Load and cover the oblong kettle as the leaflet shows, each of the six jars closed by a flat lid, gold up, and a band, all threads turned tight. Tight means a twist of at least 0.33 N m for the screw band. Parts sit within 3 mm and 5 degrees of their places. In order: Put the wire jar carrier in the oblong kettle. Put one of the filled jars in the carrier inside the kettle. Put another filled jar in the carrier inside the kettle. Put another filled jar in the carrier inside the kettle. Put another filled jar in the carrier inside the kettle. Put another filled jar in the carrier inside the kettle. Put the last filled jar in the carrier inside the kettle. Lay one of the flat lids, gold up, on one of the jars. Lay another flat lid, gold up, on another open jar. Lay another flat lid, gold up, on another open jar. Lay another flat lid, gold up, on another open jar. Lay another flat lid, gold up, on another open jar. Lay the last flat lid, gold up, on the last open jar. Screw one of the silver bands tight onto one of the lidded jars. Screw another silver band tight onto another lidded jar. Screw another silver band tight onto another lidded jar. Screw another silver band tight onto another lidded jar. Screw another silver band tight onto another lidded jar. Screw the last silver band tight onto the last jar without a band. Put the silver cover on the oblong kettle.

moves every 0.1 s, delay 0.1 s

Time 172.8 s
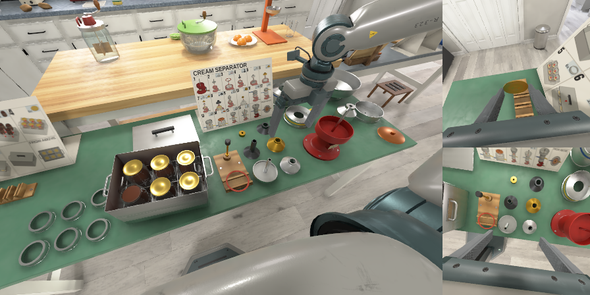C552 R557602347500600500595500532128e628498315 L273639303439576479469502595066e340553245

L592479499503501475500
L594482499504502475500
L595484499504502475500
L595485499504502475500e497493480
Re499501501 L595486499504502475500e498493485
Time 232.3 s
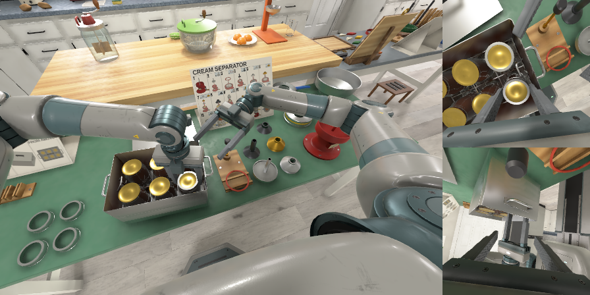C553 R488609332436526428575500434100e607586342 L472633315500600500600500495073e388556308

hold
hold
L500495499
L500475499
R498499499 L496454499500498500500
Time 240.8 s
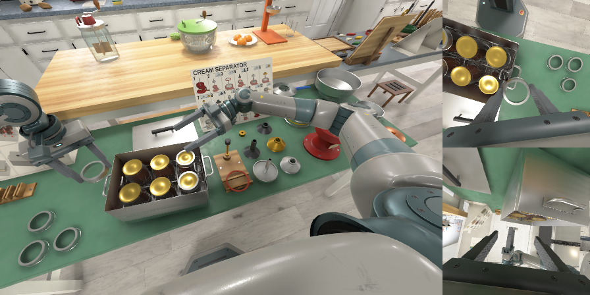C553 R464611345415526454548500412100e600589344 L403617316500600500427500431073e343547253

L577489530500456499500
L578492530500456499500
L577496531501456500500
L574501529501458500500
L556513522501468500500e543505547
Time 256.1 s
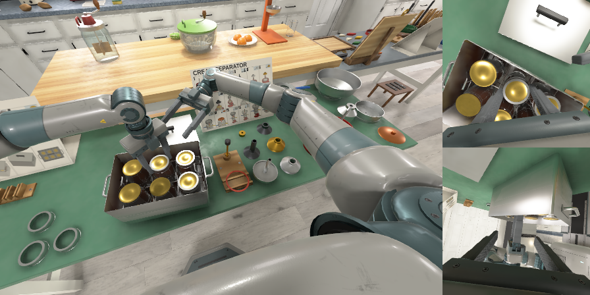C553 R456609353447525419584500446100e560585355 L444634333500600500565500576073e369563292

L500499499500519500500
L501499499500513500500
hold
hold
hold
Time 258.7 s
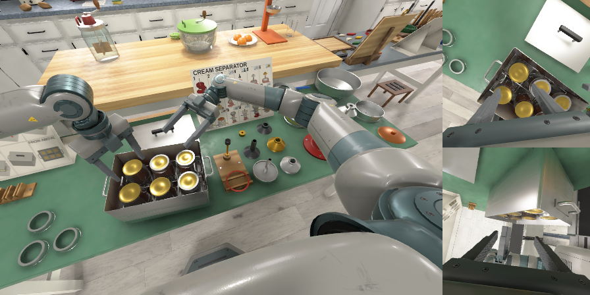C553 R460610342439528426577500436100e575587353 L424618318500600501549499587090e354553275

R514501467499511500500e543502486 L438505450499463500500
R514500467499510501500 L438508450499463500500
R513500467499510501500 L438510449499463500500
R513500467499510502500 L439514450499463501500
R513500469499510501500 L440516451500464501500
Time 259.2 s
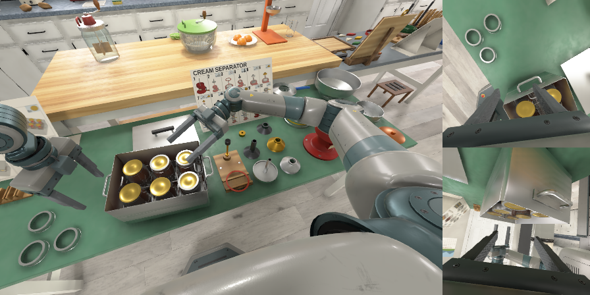C553 R465611330429527436567500426100e593589348 L400621299501600500502500600090e340555243

R510500477499507501500 L441521452500464501500
L442525453500464501500
R503499494 L446533455499463500500
L451541460499464500500
L463549469500468500500
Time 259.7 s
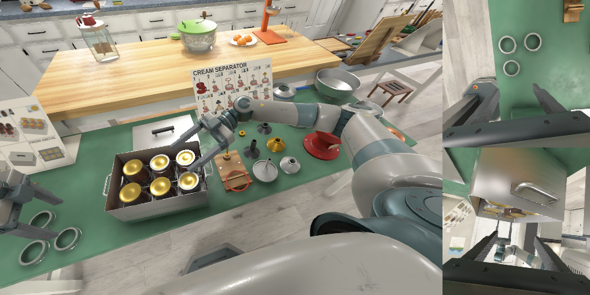C552 R468611324424526441561500421100e602590344 L378631282501600500455500589090e336556210

L475553479500474501500
L487550488500483501500
L495543494
L499529497
hold
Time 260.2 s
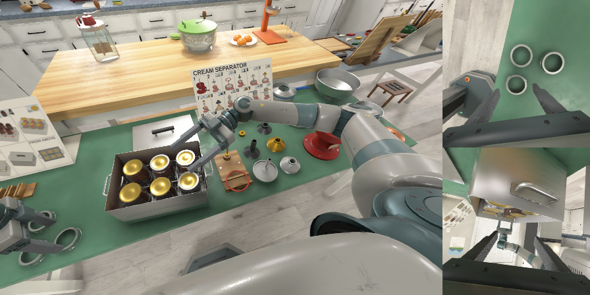C552 R468611324424526441561500421100e602590344 L370650275500600500432501573090e337558200

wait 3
L501499500
hold
hold
L501499500
R502500500 L502499501
hold
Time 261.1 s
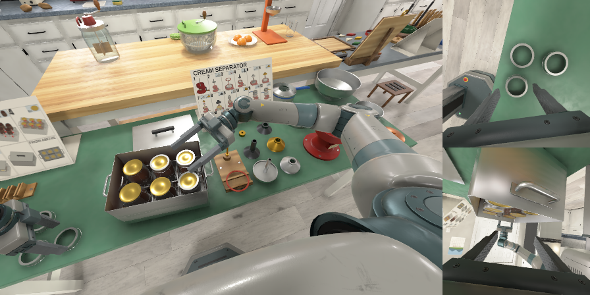C552 R468611324424526441561500421100e602590344 L370652275500600500432500573090e337559200

hold
hold
R501499499
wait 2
L500510499
L499520499e499503508
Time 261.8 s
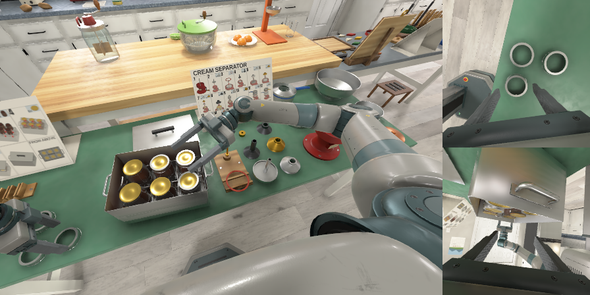C552 R468611324424526441561500421100e602590343 L370652275500600500432500573090e337559201

L500528499
L500527499
L500519499
hold
hold
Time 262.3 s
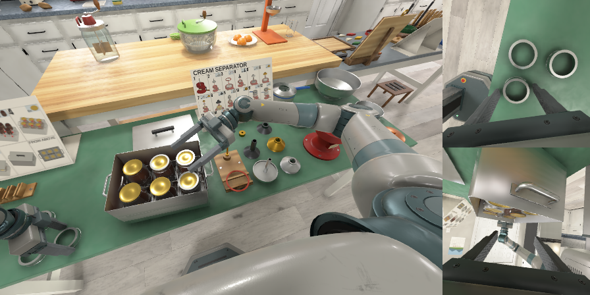C552 R468611324424526441561500421100e602590343 L370661275500600500432500573090e337561203

hold
hold
L501500500500500500460
L501499500500500500460
L501499499500500500460
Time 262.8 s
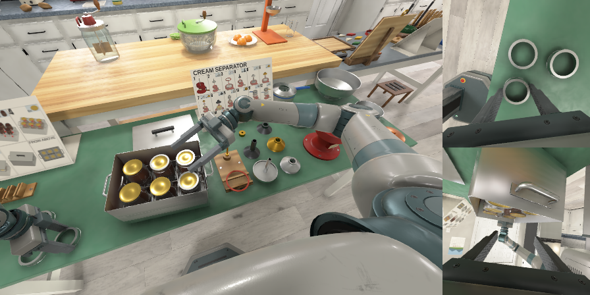C552 R468611324424526441561500421100e602590343 L370662275500600500432500573073e337561204

L501499499500500500490
L501499499500500500490
L501499499500500500490
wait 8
L500479512500488500500
L501459525500477500500
L505441538500467500500
L512436542500462500500
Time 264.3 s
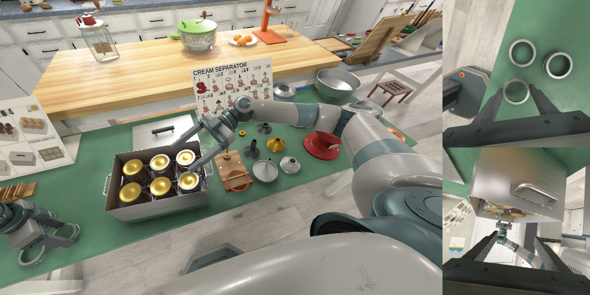C552 R468611324424526441561500421100e602590344 L370656279500600500423500563073e337560205

L522436544500461501500
L531439544500461501500
L539444544500461500500e502493560
L546448543500460500500e505491566
L552453540500460500500e508489569
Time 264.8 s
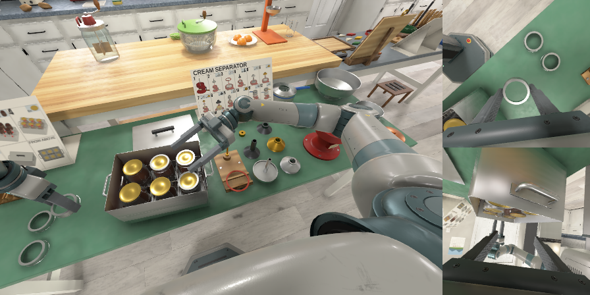C552 R468611324424526441561500421100e602590343 L379633296500600500401500517073e336558220

L558456538500460500500
L563461535500461500500
L566465533500460500500
L570469530500460500500
L573473527500460500500e532488577
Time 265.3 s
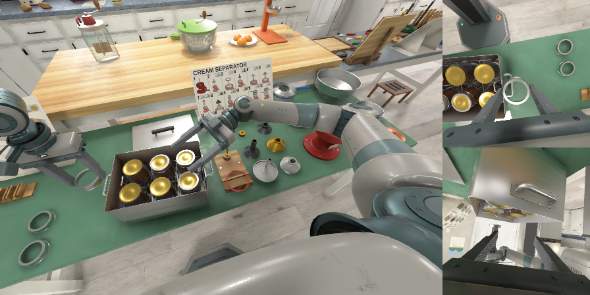C553 R468611324424526441561500421100e602590343 L401617310500600500406500465073e341554247

L576478522500460499500e537488575
L578483517500460499500e542488572
L579490508500460499500e544492567
L579497498500460500500e544496562
L572508483500461500500e541502552
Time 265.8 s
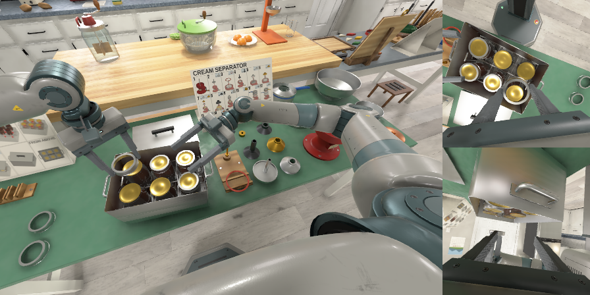C553 R468611324424526441561500421100e602590343 L430611318500600500437500423073e354550275

L563518470500463500500e536510541
Re499502500 L543528471500472499500e524517526
L525532478500482499500
L510526488
hold
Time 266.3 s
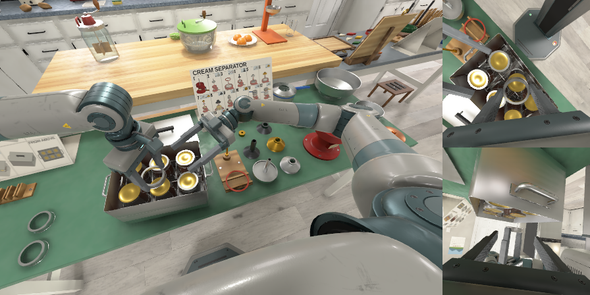C553 R468611324424526441561500421100e602590343 L449618310499600500471500404073e367553291

hold
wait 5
L499500499
hold
hold
L499509498
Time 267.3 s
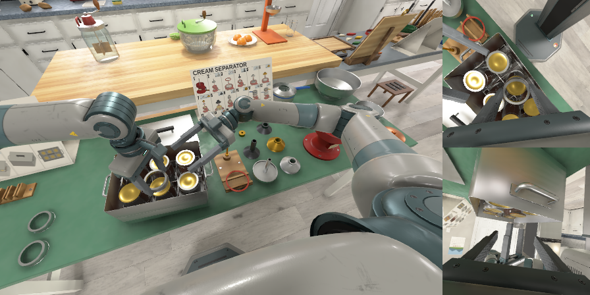C553 R468611324424526441561500421100e602590343 L450621309500600500473500404073e367556291

L499517498
L499522498
L500521499
L500518499
L500515499
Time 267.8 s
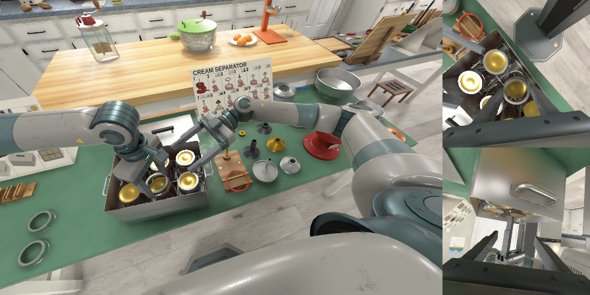C553 R468611324424526441561500421100e602590343 L449627309500600500473500404073e367560290

L500513499
L500512499
L500509498
hold
hold
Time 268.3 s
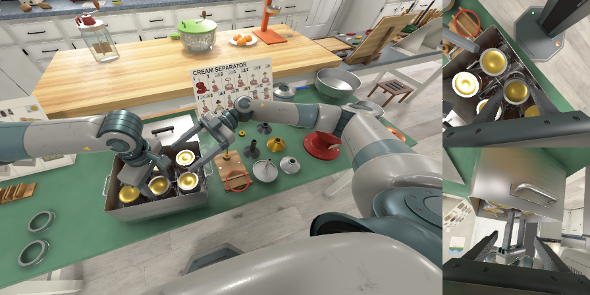C553 R468611324424526441561500421100e602590343 L449632309500600500473500404073e367563290

hold
L500505498500514500500
L500506498500528500500
L500506498500541500500e499497500
L500506498500546500500e501495501
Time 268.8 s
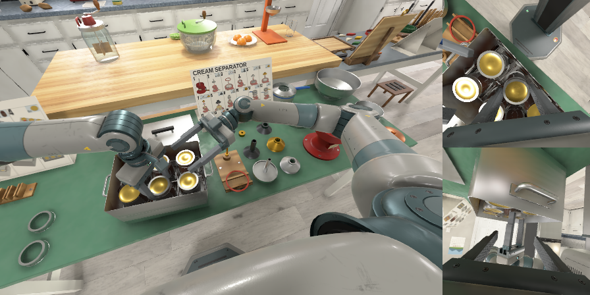C552 R468611324424526441561500421100e602590343 L449632310500600500459500409073e367563290

L500506498500548500500
L499506498500549500500
L499506498500549500500
L499506498500549500500
L499505498500549500500
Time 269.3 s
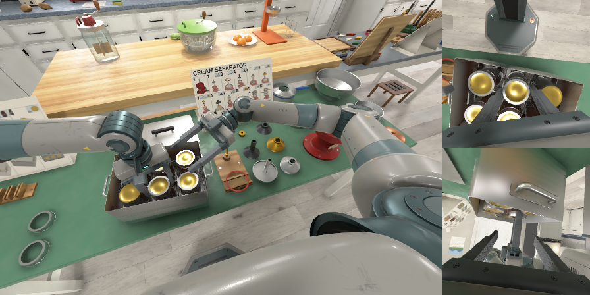C552 R468611324424526441561500421100e602590343 L449632310500600500413500450073e367561291

L499505498500549500500e500497500
L499505498500549500500e499495500
L499505499500549500500e501495501
L499505499500549500500e501495501
L499505499500549500500
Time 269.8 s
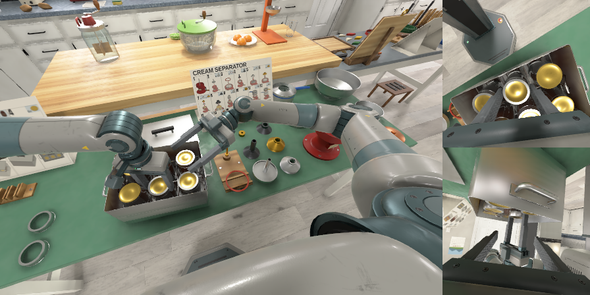C553 R468611324424526441561500421100e602590343 L449632309500600500401500512073e367558291

L499505499500549500500
L499505499500547500500
L499505499500535500500
L500503498
L500493498
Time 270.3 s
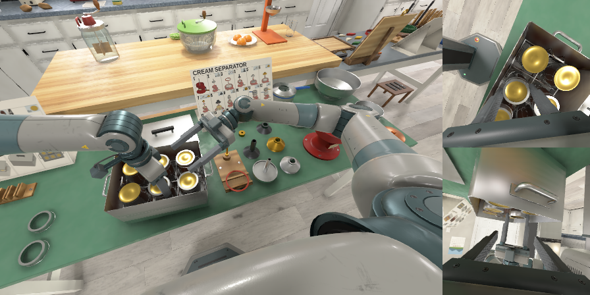C552 R468611324424526441561500421100e602590343 L449632310500600500423500564073e367556291

L500481498500500500500
L500469499500481500500e499478501
L500459499501460500500e499471499
L501457499501443500500e500470499
L501456499501435500500e501473499
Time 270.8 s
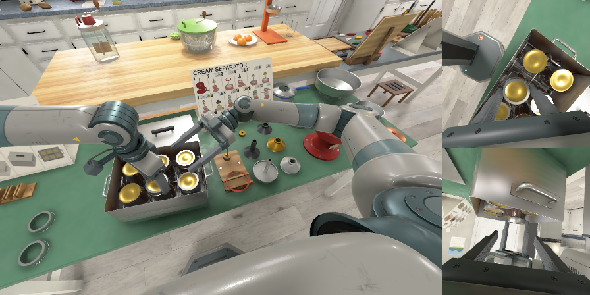C553 R468611324424526441561500421100e602590343 L449625309500600500413500549073e367551291

L501457499500432500500e502471499
L501458499500431500500e501471498
L501460499500431500500e500471497
R498500497 L501464499500431500500e500471496
R488503489 L500473499500431500500e501475496
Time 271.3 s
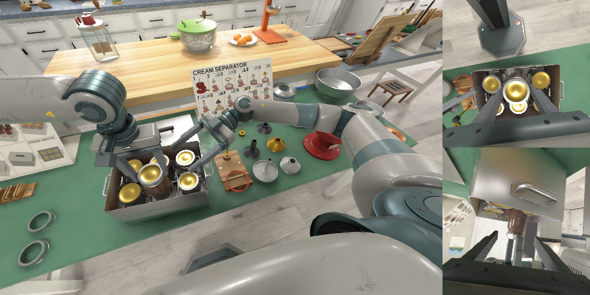C553 R468611324424526441561500421100e602590343 L449609309500600500407500462073e367540290

R476508480 L500483500500431500500e501481497
R465511472 L500492500500431501500e501486499
R460513469 L500495500500434500500e502490499
R460513468 L500497499500451500500e501493499
R462512469 L500497498500471500500
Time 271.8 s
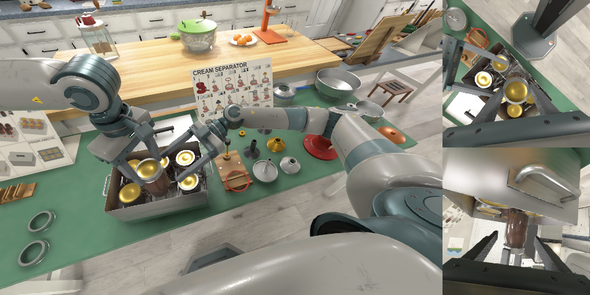C553 R458614316424526441561500421100e595593345 L450605309500600500472500404073e368533289

R467510472 L500497498
R472508477e473506506
R482506484e481502505
hold
hold
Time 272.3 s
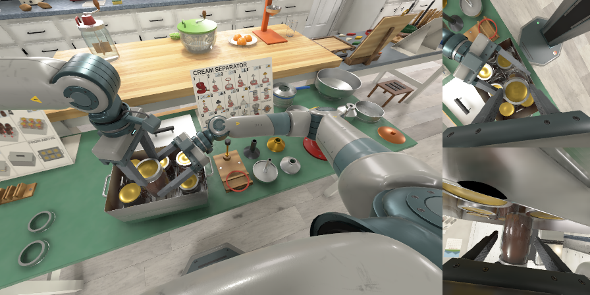C553 R447618307424526441561500421100e584596347 L449605309500600500489500401073e368532289

R499499498501501500460
R500499499500501500460
R500499499500500500460
R500499499500500500490
R500499499500500500490
R501499499500500500490
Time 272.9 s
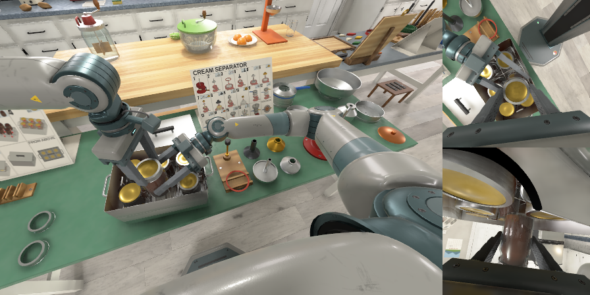C553 R446618307423526441561500421077e582595348 L449605309500600500489500401073e368532289

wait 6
L501497498
hold
hold
R500499499 L501497499
hold
hold
R500499499500498500500 L501497499500522500500
R501498498500496500500 L501497498501544500500
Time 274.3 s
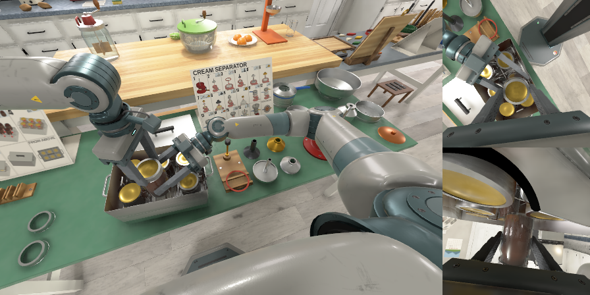C553 R446618307423526441561500421077e583595348 L450605309500600500489500401073e368532289

R501498498500494500500 L501497498501563500500e499509501
R501498498500494500500 L500497498500571500500
R500498498500494500500 L500497498500573500500
R501498498500494500500 L500497498500575500500e499510501
R501498498500494500500 L500498498500575500500
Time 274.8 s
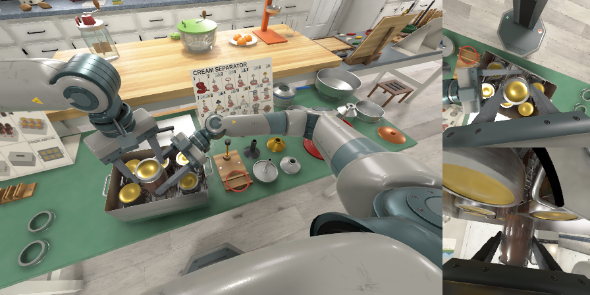C553 R446618306427526436566500425077e580596348 L450605309500600500426500433073e368535290

R501498498500493500500 L500497499500575500500
R501498498500493500500 L500498499500575500500e500509501
R501498498500493500500 L500498499500575500500
R501498498500494500500 L500498499500575500500
R501498498500494500500 L500497499500575500500e500509501
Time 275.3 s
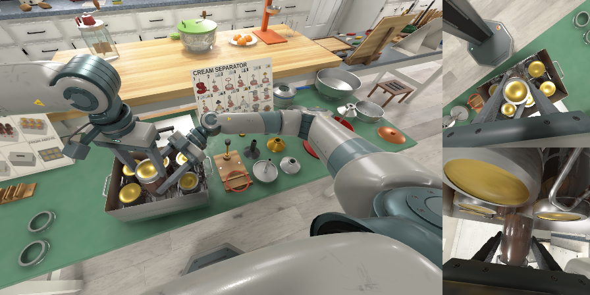C553 R447618306433526430572500431077e577597349 L450605309500600500403500525073e367539290

R501498498500494500500 L500497499500575500500
R501498498500493500500 L500497499500576500500
R501498498500493500500 L500497499500576500500e500510501
R501498498500493500500 L500498499501576500500
R501498498500493500500 L501498500501575500500e501507501
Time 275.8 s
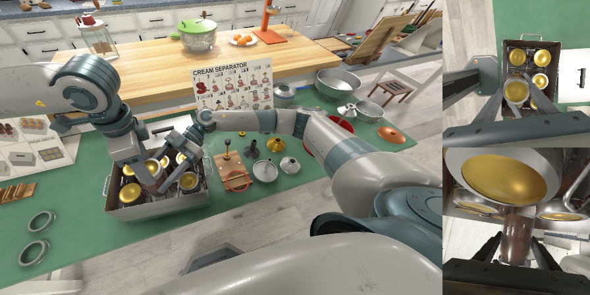C553 R447618306439526425578500437077e572597349 L449605309500600500468500595073e367543291

R502498498500493500500 L501497499500575500500
R502498498500493500500 L501497500500575500500
R502498498500494500500 L501497499500575500500e500508501
R501498498500494500500 L501498499500575500500
R501498498500494500500 L501498499500575500500
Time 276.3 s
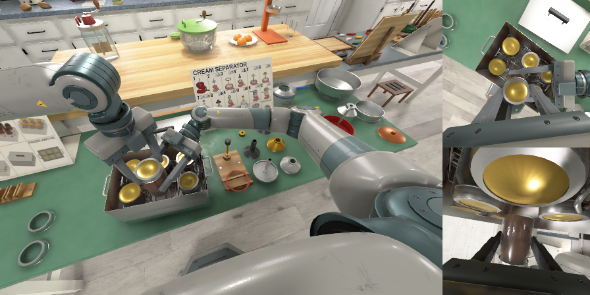C553 R447617306447526420583500445077e568597350 L450604309500600500562500578073e368546291

R501498498500493500500 L501498499500575500500e500508501
R501498499500493500500 L501497499501575500500
R501498499500493500500 L501497499501575500500
R501498498500493500500 L501498499501576500500
R502498498500494500500 L501498499500576500500e500508501
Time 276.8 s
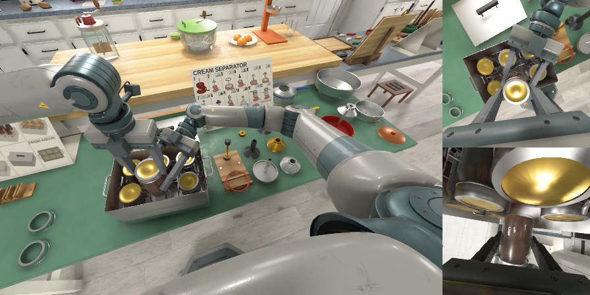C553 R448617305454526415588500452077e563596351 L450605309500600500600500491073e368549292

R502498498500494500500 L501497499500574500500
L501497499500564500500
R501498498500497500500 L501497498500552500500
L501498499501538500500
L503498498500529500500
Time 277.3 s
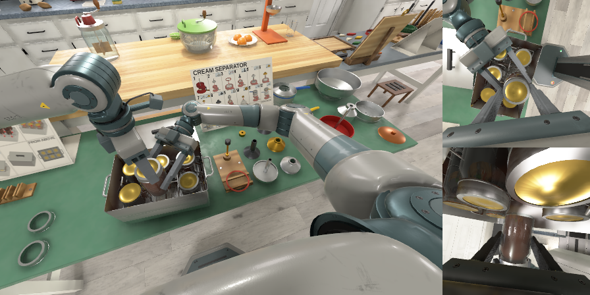C553 R448617305457526413590500456077e561596351 L449604309500600500557500418073e369552292

L502498498500519500490
L500498499500511500490
L500498499500506500490
hold
hold
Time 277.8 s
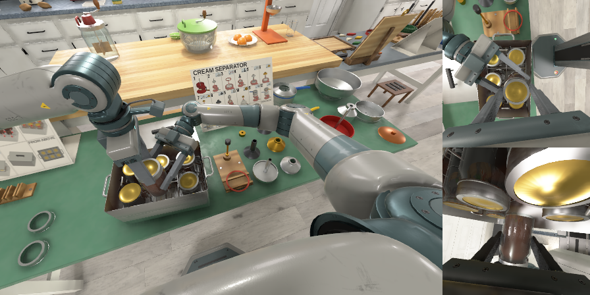C553 R448617305458526413590500457077e560596351 L450604309500600500536500407073e369553292

hold
hold
hold
R502498498500497500523
hold
hold
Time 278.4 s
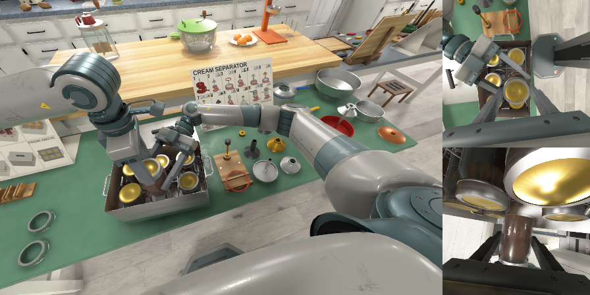C553 R448617305459526413590500457097e560596351 L450604309500600500534500406073e369553292

hold
hold
hold
R505497508
R512493524
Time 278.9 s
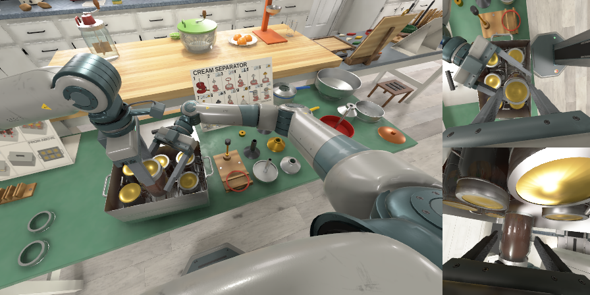C553 R448617305460526412591500459100e559595351 L450605309500600500533500406073e369553292

R519488539
R523485549
R525483552e508481507 L501501499500492500500
R526482554e506481507 L501507499500478500500
R522485545e504483506 L500514498500464500500
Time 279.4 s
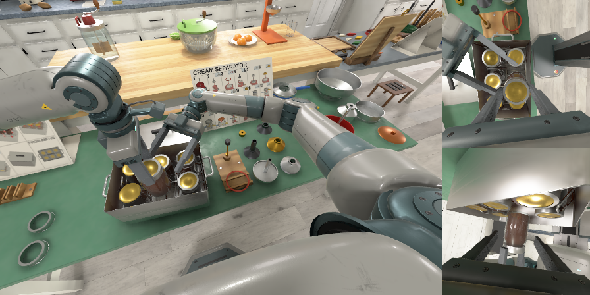C553 R455612321460526412591500459100e562592353 L450605309500600500536500407073e369553292

R515490529 L500518498500456500500
R507494513 L500520498500452500500
L500520499500451500500e498512497
L500519499500451500500e498513497
L500519498500451500500e498512497
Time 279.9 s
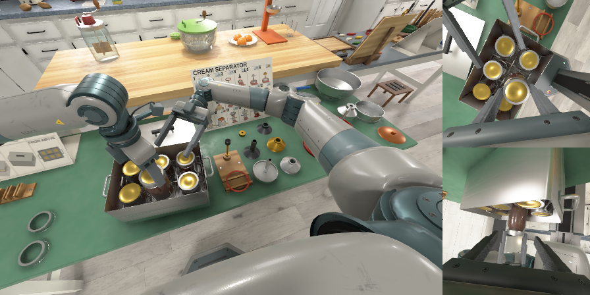C553 R459609330460526412591500459100e564587354 L450613309500600500582500442073e368557291

L500520498500451500500e499515497
L500520499499450500500e499516497
L500520499499450500500e500517497
L500520499499450500500e499519496
L500520499500450500500e500518496
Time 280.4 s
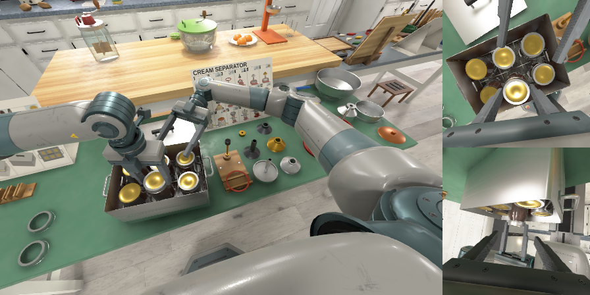C553 R459609330460526412591500459100e564587354 L449622309500600500600500505073e368563290

L500520498500451500500e499519495
L500518498500458500500e499518495
L500516499e500515496
L500514499500486500500e501512497
L500513499e500510497
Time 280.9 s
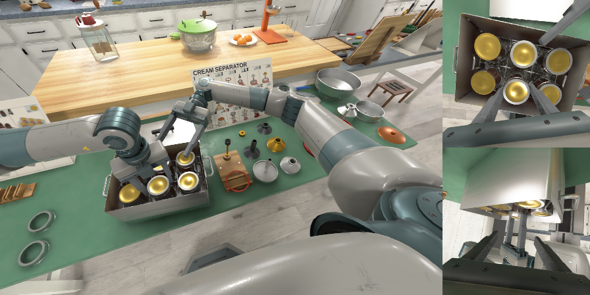C553 R459609330460526412591500459100e564587354 L449630309500600500583500556073e368570289

L500510499e500509497
Le500505498
L501501499500504500500
L501501499500510500500
L501501499500517500500
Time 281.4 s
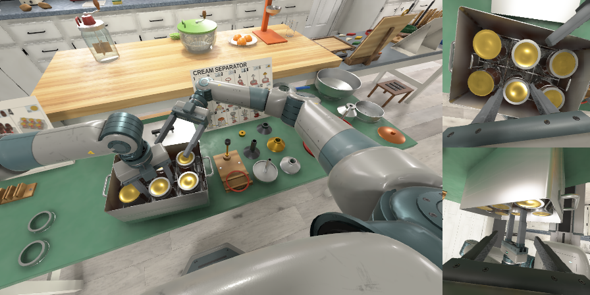C553 R459609331460526412591500459100e564587355 L449633310500600500582500557073e368573288

L501501499500521500500
L500501498500520500500
hold
hold
hold
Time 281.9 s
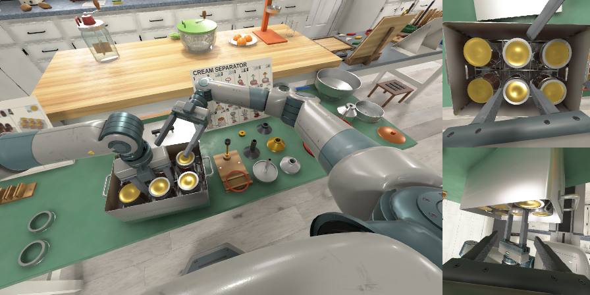C553 R459609331460526412591500459100e563587355 L449633309500600500593500538073e368572288

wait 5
R499499499
hold
hold
R500499499
hold
hold
L500499499
L500500499500501500510
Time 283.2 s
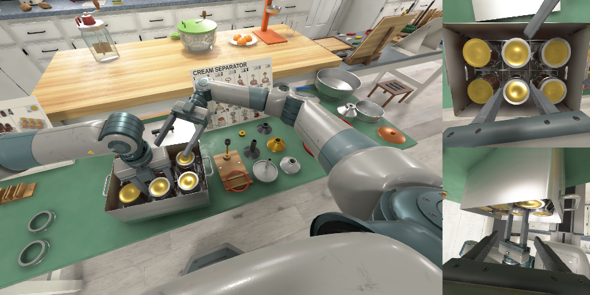C553 R459609331460526412591500459100e563587355 L449633309500600500593500537073e368572288

L500500499500501500506
hold
hold
L501495499
L501475499
